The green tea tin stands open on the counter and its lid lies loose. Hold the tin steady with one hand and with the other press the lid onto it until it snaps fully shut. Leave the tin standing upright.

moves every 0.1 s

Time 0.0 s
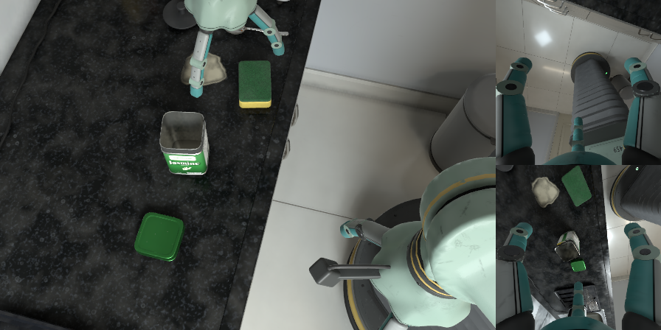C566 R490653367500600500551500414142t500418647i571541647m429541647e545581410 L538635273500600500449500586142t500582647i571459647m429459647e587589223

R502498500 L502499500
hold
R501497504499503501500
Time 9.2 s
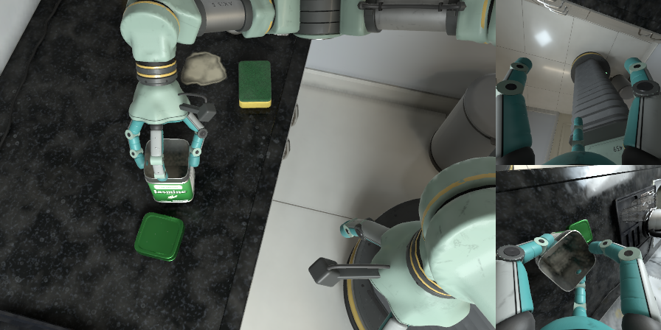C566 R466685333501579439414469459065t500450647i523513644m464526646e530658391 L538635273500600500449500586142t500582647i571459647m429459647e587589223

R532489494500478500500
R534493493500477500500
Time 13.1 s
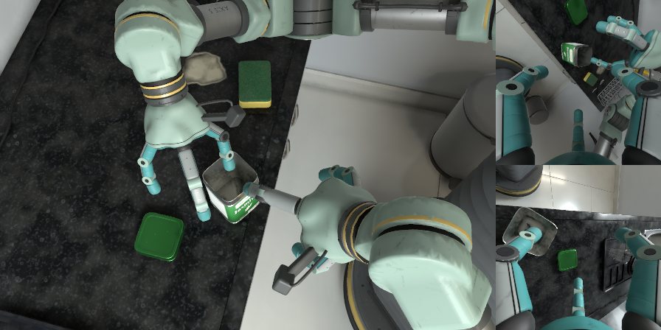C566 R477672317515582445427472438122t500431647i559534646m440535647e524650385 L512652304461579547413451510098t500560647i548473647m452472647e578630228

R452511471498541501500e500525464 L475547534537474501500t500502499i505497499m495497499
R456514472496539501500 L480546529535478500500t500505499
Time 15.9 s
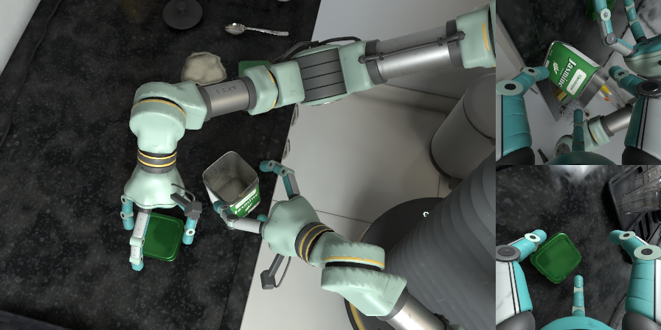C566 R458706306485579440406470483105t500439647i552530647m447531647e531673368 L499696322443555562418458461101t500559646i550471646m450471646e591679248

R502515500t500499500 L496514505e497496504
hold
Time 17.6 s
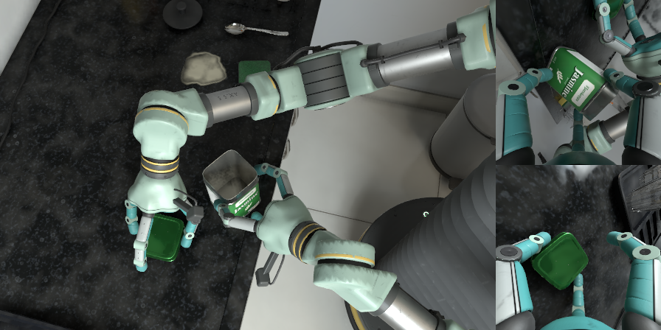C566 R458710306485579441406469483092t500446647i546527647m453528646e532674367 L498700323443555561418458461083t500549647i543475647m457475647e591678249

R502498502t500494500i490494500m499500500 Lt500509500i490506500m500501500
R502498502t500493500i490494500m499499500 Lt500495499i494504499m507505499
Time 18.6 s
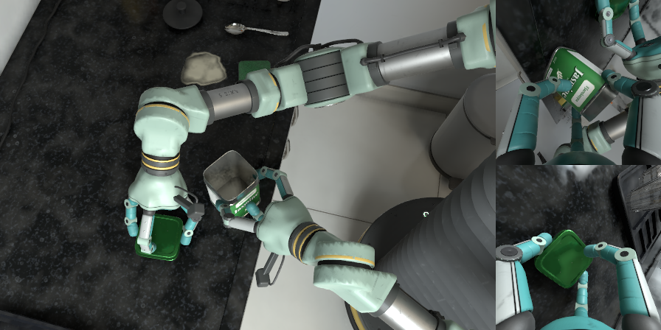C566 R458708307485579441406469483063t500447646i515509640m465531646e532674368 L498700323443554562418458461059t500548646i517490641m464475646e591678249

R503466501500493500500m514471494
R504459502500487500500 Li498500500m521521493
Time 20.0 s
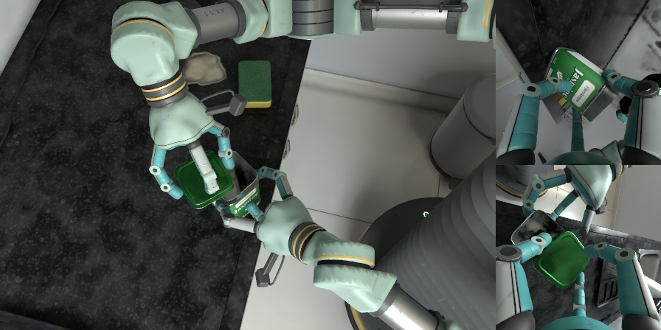C566 R485675322532579447446469422065t500446646i515509640m458527646e525650386 L498700323443554561418458461059t500548646i516489641m463476646e591678249

R530505515500484500500
R524507511500486500500
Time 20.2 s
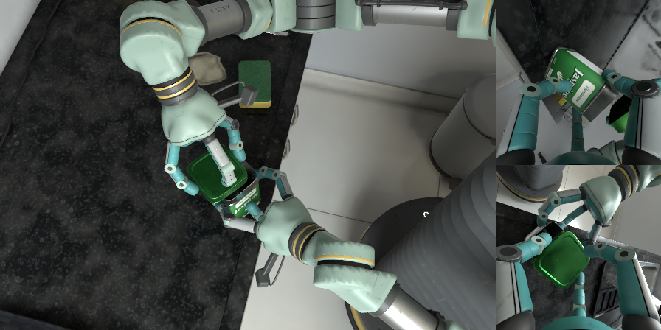C566 R490676324537579451455469417065t500446646i515509640m458527646e526650389 L498700323443554561418458461059t500548646i516489641m463476646e591678249

R518507509500489499500 Li498498500m519524493
R511505505
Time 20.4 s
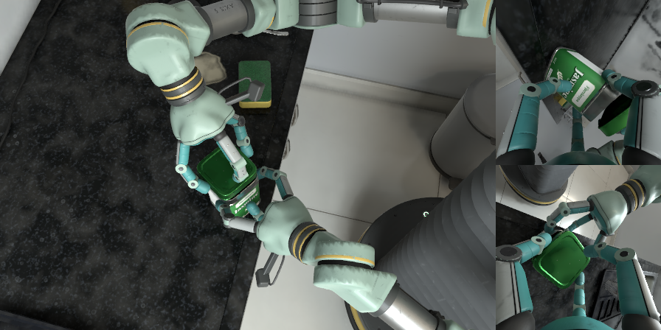C566 R493678326540579453461469413065t500446646i515509640m458527646e526650391 L498700323443554561418458461059t500548646i516489641m462476646e591678249

hold
hold
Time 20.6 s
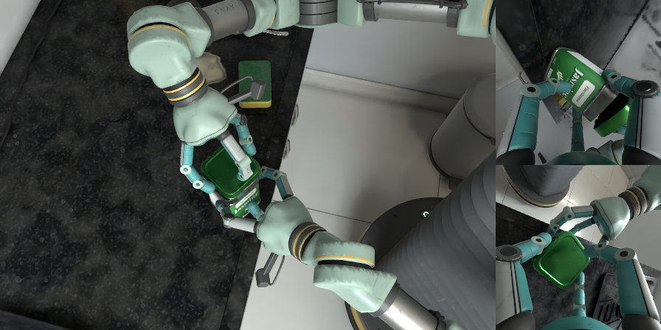C566 R494679327542579454463469413065t500446646i515509640m458527646e527650392 L498700323443554561418458461059t500548646i515488641m462476646e591678249

R502499500
hold
Li501500500
R503500499501501502500
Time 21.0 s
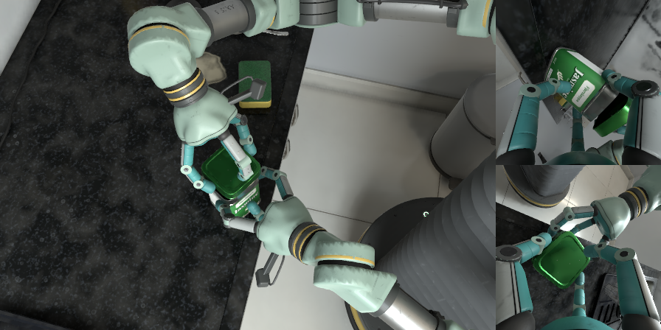C566 R494679327542578454463469413065t500446646i515509640m458527646e527650392 L498700323443554561418458461059t500548646i515488641m462476646e591678249

R503501498503503503500
R504502498503504504500 Li500503500m520523492
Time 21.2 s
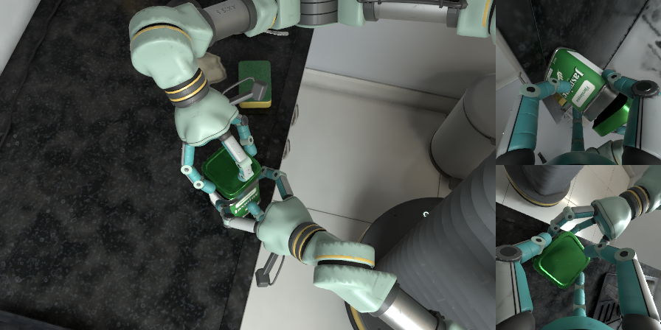C566 R495679327540580455462470413065t500446646i515509640m458527646e527651392 L498700323443554561418458461059t500548646i516488641m462476646e591678249

R504503498503504504500
R504505498502503505500 Li501501501m519524493
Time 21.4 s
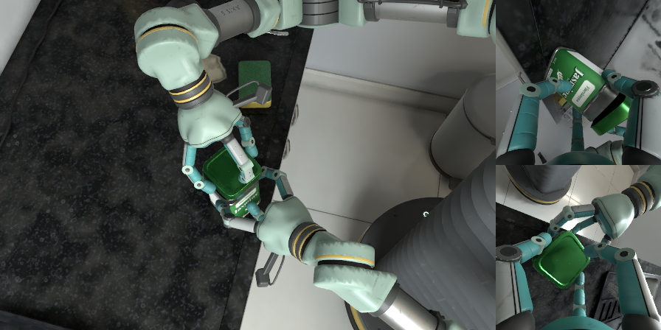C566 R495680327537581455461470413065t500446646i515509640m458527646e528652393 L498700323443554561418458461059t500548647i516489641m462476646e591678249

R503506499
R502505499501501503500
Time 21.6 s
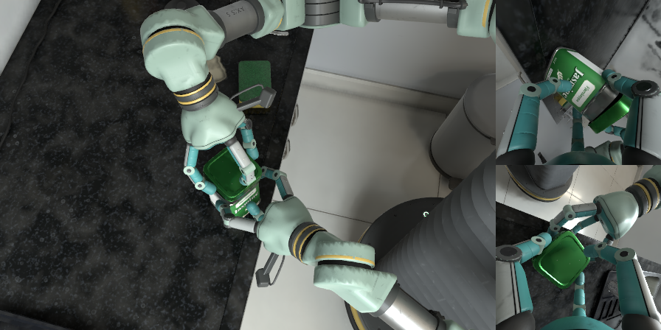C566 R495681326534583456460470413065t500446646i515509640m458527646e528653393 L498700323443554561418458461059t500548647i516489641m462476646e591678249

R501502500 Li500499500m519524492
R499500500500500500500
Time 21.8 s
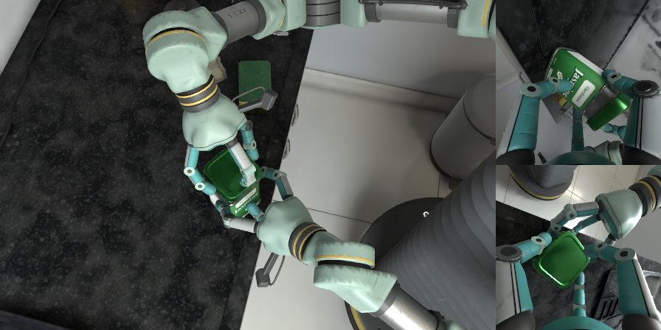C566 R495682326533583456460470413065t500446646i515509640m458527646e529654394 L498700323443554561418458461059t500548647i517489641m462476646e591678249

R497499500500500498500
R497500500500500496500 Li499502500
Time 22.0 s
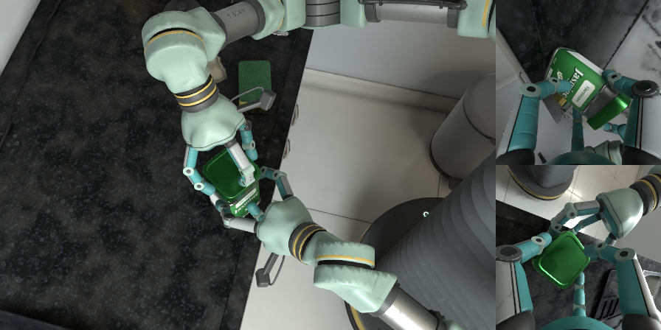C566 R494682326534583456460470413065t500446646i515509640m458527646e528653393 L498700323443554561418458461059t500548647i516489641m462476646e591678249

R498500499500500494500 Li501500501
R500502499499500493500
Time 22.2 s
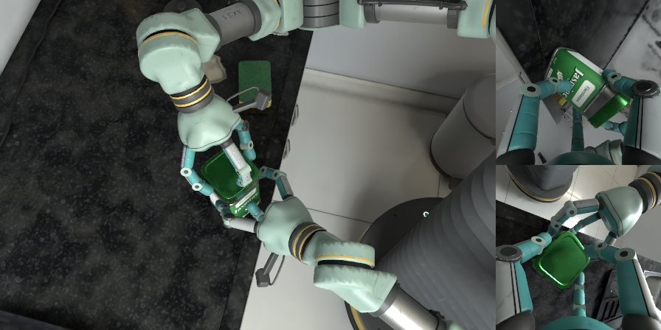C566 R494682326537582456459472413065t500446646i515509640m458527646e528653392 L498700323443554561418458461059t500548647i516489641m462476646e591678249

R501503500499500494500
R501502500500500496500
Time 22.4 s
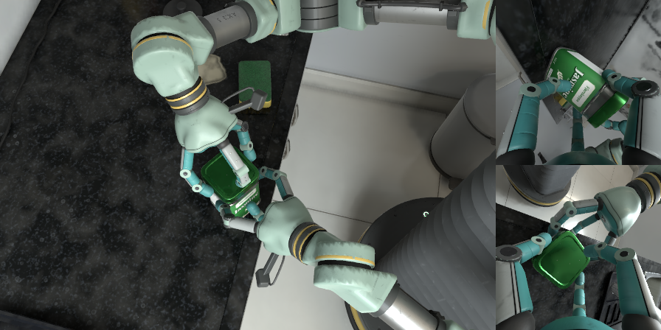C566 R494683326540580455458473413065t500446646i515509640m458527646e527653391 L498700323443554561418458461060t500548647i517489641m462476646e591678249

hold
Li500499500m518525492
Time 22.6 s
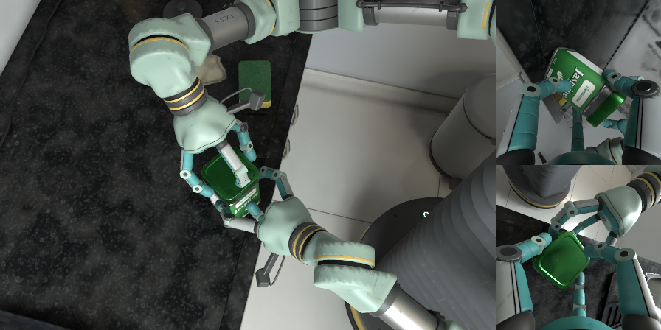C566 R494684326542579456458474413065t500446646i515509640m458527646e527652390 L498700323443554561418458461060t500548647i517489642m462476646e591678249

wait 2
Rt501522497m517473493 Li499503499m519524492
R502499500499500500500 Li501500500m519525492
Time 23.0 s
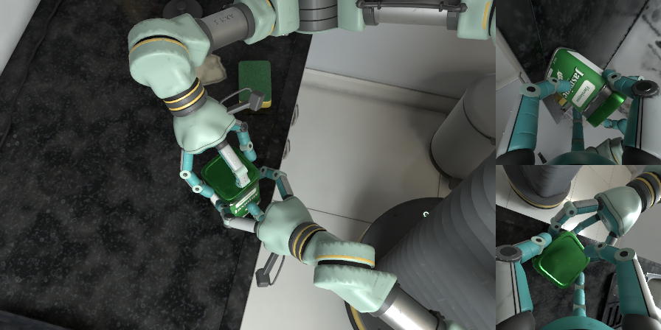C566 R494684326542579456458474413065t500446646i515509640m458527646e527652390 L498700323443554561418458461060t500548647i517489641m462476646e591678249

R501502501498500499500
R501506502496501497500
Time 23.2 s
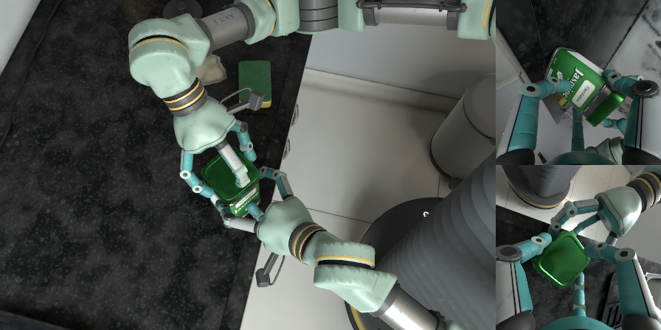C566 R494684326542579455457473414065t500446646i515509640m458527646e527653390 L498700323443554561418458461060t500548647i517489641m462476646e591678249

R501508501 Li499502499m519524492
R501509500
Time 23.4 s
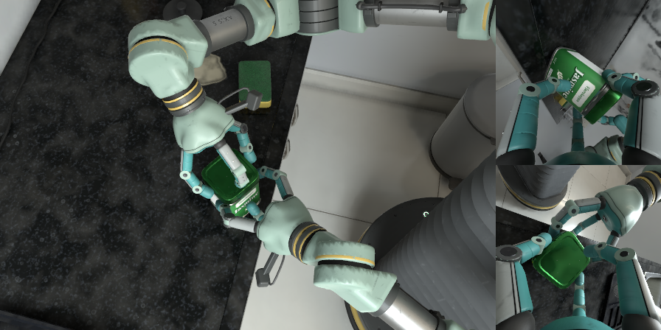C566 R493685327543577452456472415065t500446646i515509640m458527646e527654391 L498700323443554561418458461060t500548647i517489641m462476646e591678249

R502508500 L502500500
R502510500
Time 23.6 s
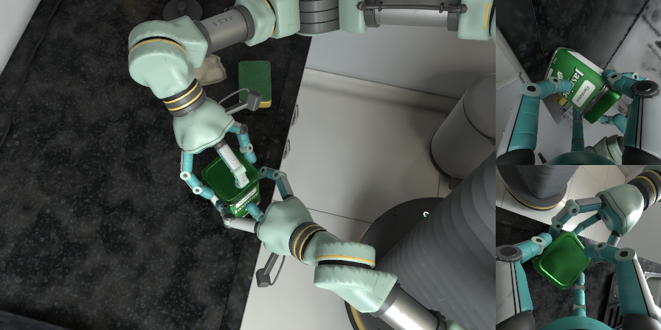C566 R494686327543576452456472415065t500447646i515509640m459528646e527654390 L498700323443554561418458461059t500548647i516490640m462476646e591678249

R501510500
R501510500
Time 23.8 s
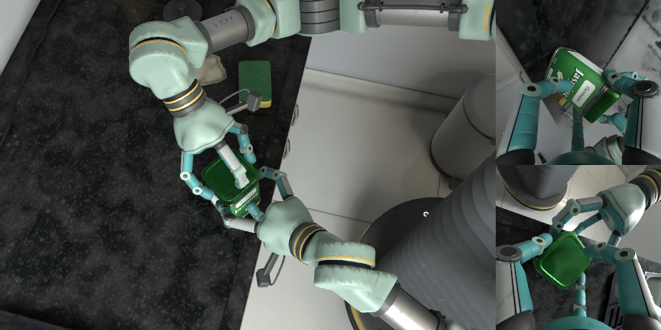C566 R493686327543576452456472415064t500448646i515509640m459529646e528654390 L498700323443554561418458461059t500548647i516491640m462476646e591678250

Rm526480494
hold
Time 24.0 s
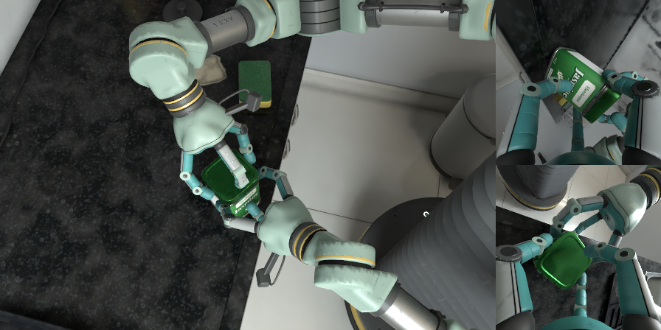C566 R493687327543577453455472415063t500448646i515509640m462531645e528654390 L498700323443554561418458461059t500548647i516491640m462476646e591678250

R502506499
R502501498m521475495
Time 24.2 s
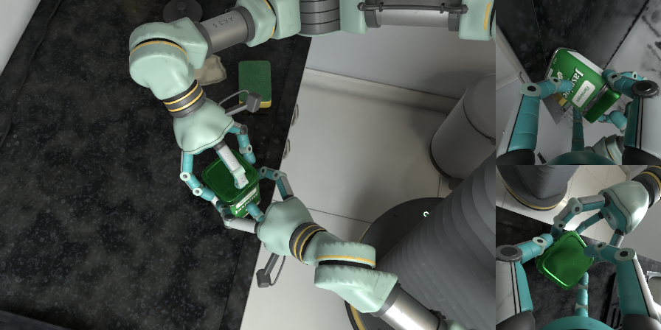C566 R493687327543577452455473415063t500449646i515509640m464532645e528654390 L498700323443554561418458460059t500548647i516491640m462476646e591678249

R502498498 L502500501500501500500
R502497498m519474494
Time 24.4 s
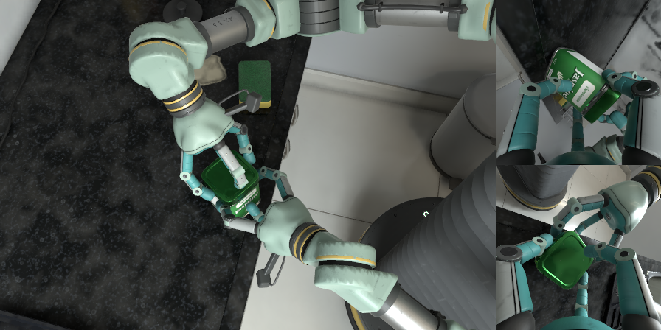C566 R493687327543577453455473415063t500449646i515509640m463532646e528654390 L498700323442554561418458460059t500548647i516491640m462476646e591678249

R503497498
hold
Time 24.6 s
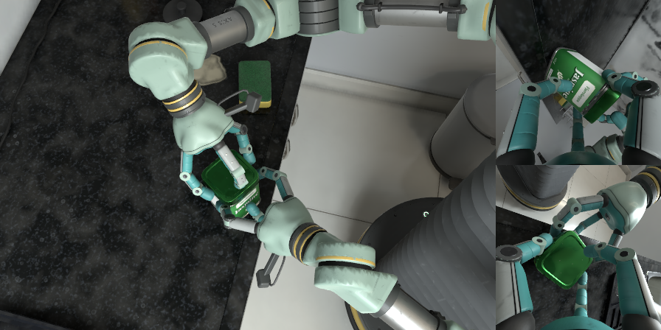C566 R493687327543577453455473415063t500448646i515509640m462531646e528654390 L498700323443554562418458460059t500548647i516491640m462476646e591678249

R503498499
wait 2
R502497499t500511499m512489498 L502498501t500488499m511510498
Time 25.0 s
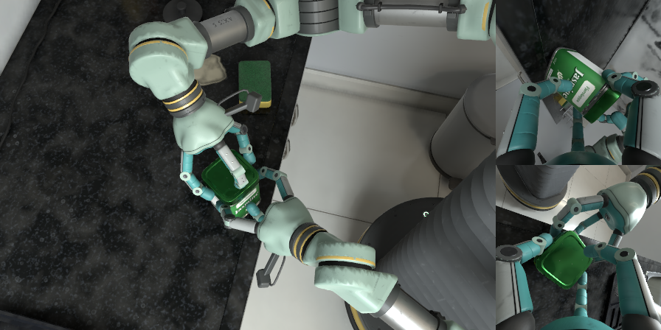C566 R493687327543577453455472415063t500448646i515509640m462531646e528654391 L498700323442554561418458460059t500548647i516491640m462476646e591678249

Rt500499500m500500501 L502497501t500499500m500500501
Rt500498500i501501500m499501500 L501496501t500502500i501499500m499500500
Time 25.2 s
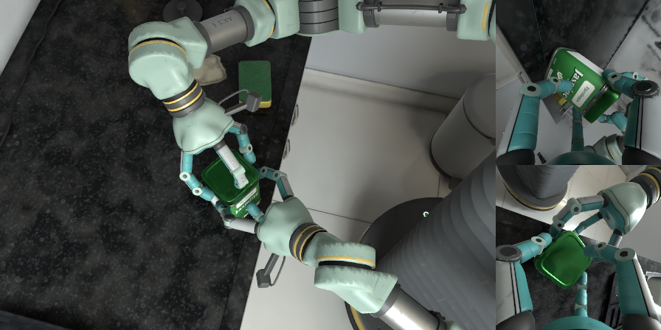C566 R493686327543577452456472415065t500446646i515509640m461532646e528654391 L498700323443554561418458460061t500549647i516491640m461475647e591678249

Rt500498500i503502500m498501500 Lt500503500i503498501m498500500
Rt500498500i504502501m497501500 Lt500504500i504498501m497499500
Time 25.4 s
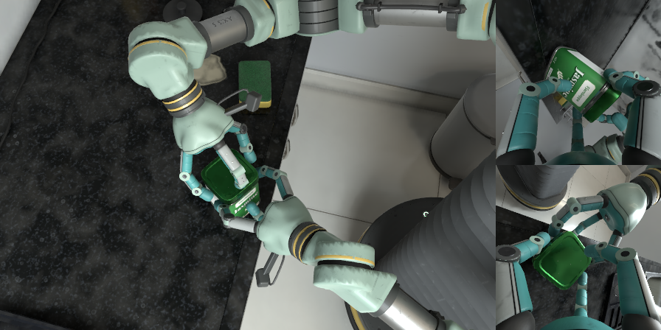C566 R493686327543577452456472415069t500444646i517510640m460532646e528654390 L498700323443554562418458461064t500551647i518490641m460475647e591678249

Rt500494500i513507503m492502500 Lt500507500i513493503m493497500
Rt500484500i530517506m485503500 Lt500517499i529483505m486493499
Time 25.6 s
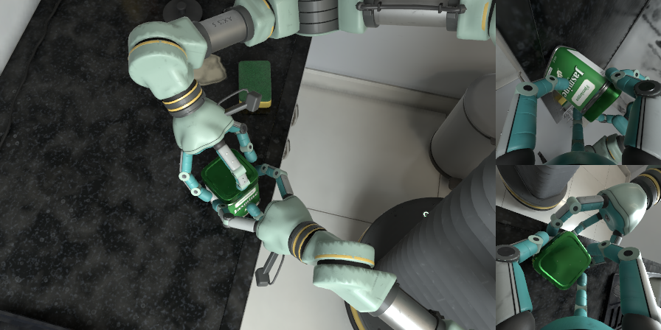C566 R493686327543577452456472415079t500440646i524514642m456533646e528654390 L498700323443554562418458461075t500556647i525486643m456473647e591678249

Rt500480500i535520505m480505500 Lt500517500i531482505
R502498500t500492500i530518502m486502500 Lt500509500i524486503m492497500
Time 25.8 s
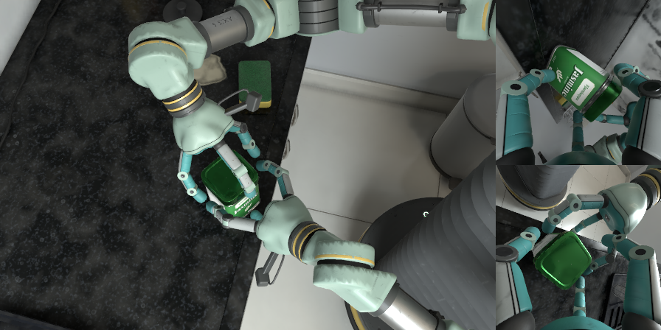C566 R493686327543577452456472415114t500426646i547527647m443536647e528654390 L498700323443554562418458461106t500568647i546474647m448469646e591678249

R501490501t500499500i518511500 L507496494t500499500i512493500
R500477502t500504501 L516493485t500494500
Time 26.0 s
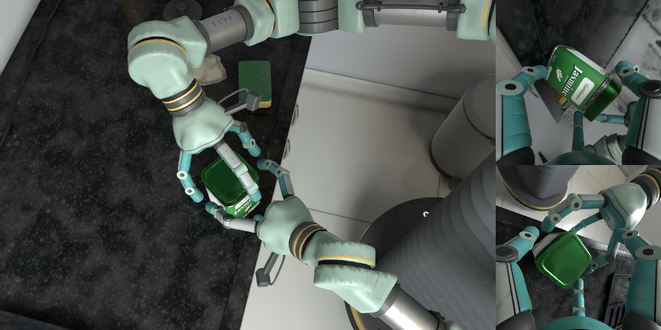C566 R493685327543577452456472415123t500428646i558534647m440536647e527654390 L499699322443554562418458461111t500567647i552470647m446468647e591678249

R496462506t500502500i504502500 L526486474i502499499
R491452511 L532479467
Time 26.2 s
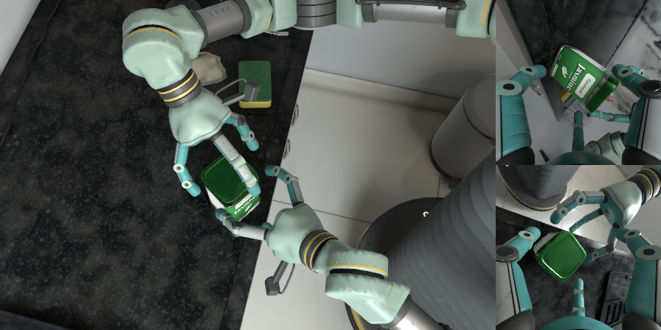C566 R492679328543577453456472415124t500430647i560535647m440536647e526651391 L503697318443555561418458461110t500563647i553469646m446469647e593679244

R484450519 L534471464i501499500
R479452525 L533466466
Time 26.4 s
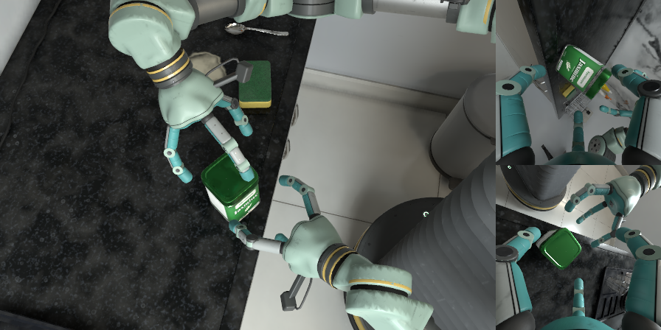C566 R489670331543577453456472415124t500430646i560535647m440536647e525644391 L508692311443554561418458461110t500563647i554469646m446469647e596680237

R478459527 L529465471
R479468525 L523468477
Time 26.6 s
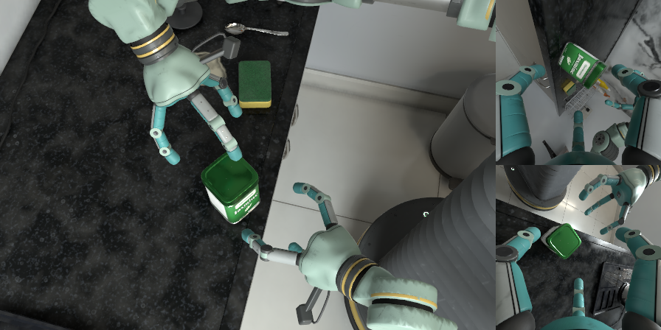C566 R485663336543576452456472415124t500430646i560535647m440536647e523637391 L513687307443554561418458461110t500563647i554468646m446469647e598678230

R485479518m500499500 L516476485
R493489510 L509486492
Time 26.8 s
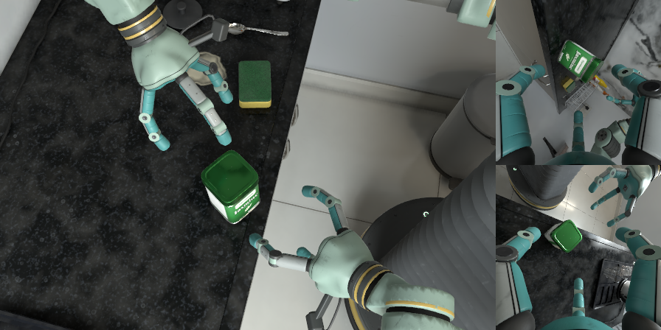C566 R482660339543576452456472415124t500430646i560535647m440535647e522631390 L516683304443554561418458461110t500563647i554468646m446469647e599677226

hold
hold
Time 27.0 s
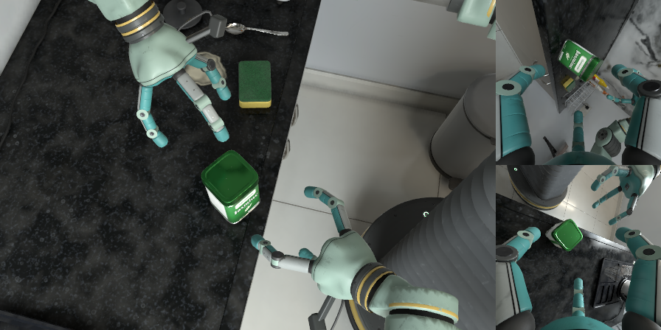C566 R481660340543577452456472415124t500430646i560535647m440535647e522630390 L516682304443554562418458461110t500563647i554468646m446469647e599676225

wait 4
R503499498
hold
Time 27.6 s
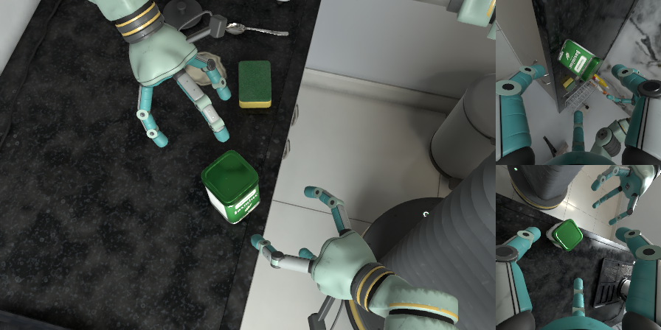C566 R482660340543577452456472415124t500430646i560535647m440535647e522630390 L516682304443554562418458461110t500563647i554468646m446469647e599676225

hold
hold
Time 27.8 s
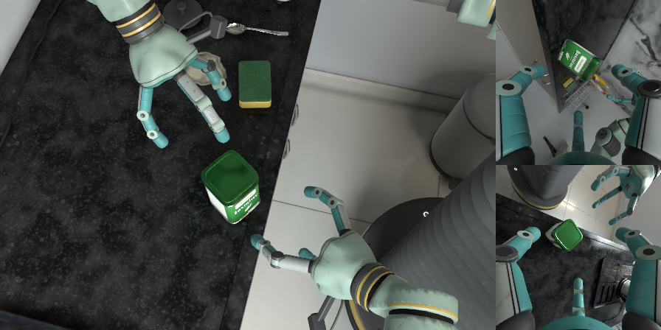C566 R482660339543577452456472415124t500430646i560535647m440535647e522630390 L516682304443554562418458461110t500563647i554468646m446469647e599676225

hold
hold
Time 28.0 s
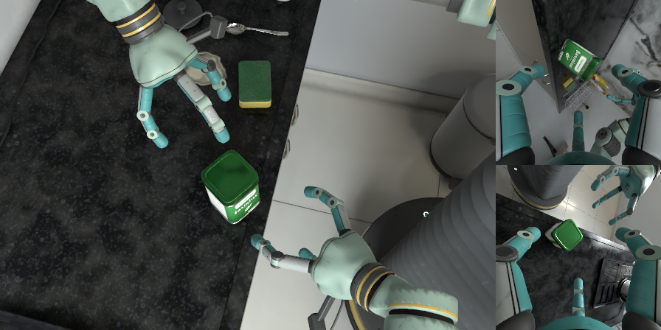C566 R482660339543577452456472415124t500430646i560535647m440535647e522630390 L516682304443554562418458461110t500563647i554468646m446469647e599676225

hold
hold
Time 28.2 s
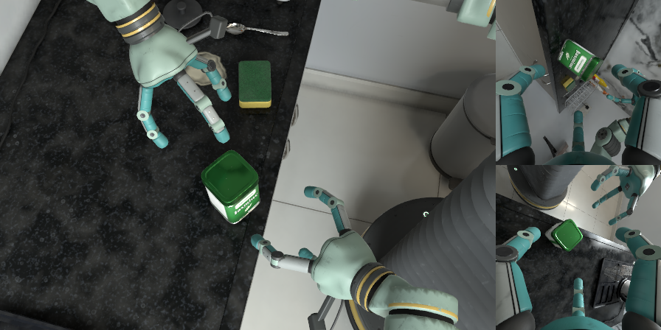C566 R482660339543577452456472415124t500430646i560535647m440535647e522630390 L516682304443554562418458461110t500563647i554468646m446469647e599676225

hold
hold
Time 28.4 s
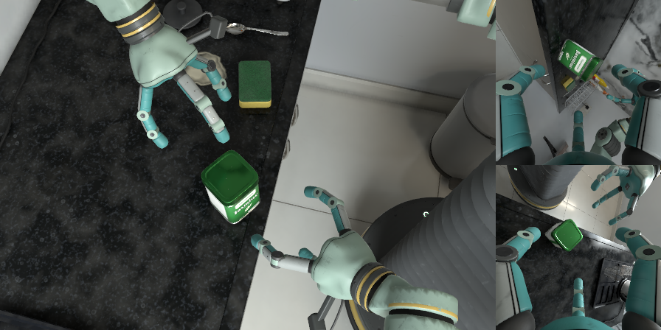C566 R482660339543577452456472415124t500430646i560535647m440535647e522630390 L516682304443554562418458461110t500563647i554468646m446469647e599676225

done
